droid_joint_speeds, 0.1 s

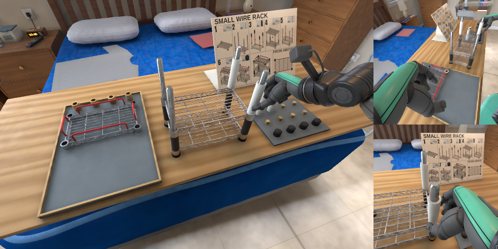R joints 38 49 -26 119 48 -66 63, 546 -146 362, 13 54 -83, 98 -17 5, 20, tips 15 23 124, 15 71 125, 7 43 74, -10 41 65, -21 38 58. L joints 14 69 35 94 108 -104 -5, 383 434 500, -20 -43 -88, -91 42 0, 27, tips 15 -17 124, 15 -76 125, 7 -44 74, -10 -40 66, -21 -40 59. Torso joints 231. Base. Head 6 39. Camera 145 9 681, 68 8 -73, 10 -100 -1

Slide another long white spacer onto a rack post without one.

[-0.07, 0.14, 0.13, 0.04, 0.15, 0.03, -0.06, 0.74, 0.000, -0.019, 0.000, 0.000, 0.021, 0.000, 0.000, 0.000, 0.000, 0.000, 0.000, 0.000, 0.000, 0.000, 0.000, 0.00, 0.00, 0.01, 0.01, 0.00, 0.00, 0.01, 0.71, 0.000, 0.000, 0.000, 0.000, 0.000, 0.000, 0.000, 0.000, 0.000, 0.000, 0.000, 0.000, 0.000, 0.000, 0.000, 0.000, 0.000, 0.000, 0.00, 0.00, 0.00]
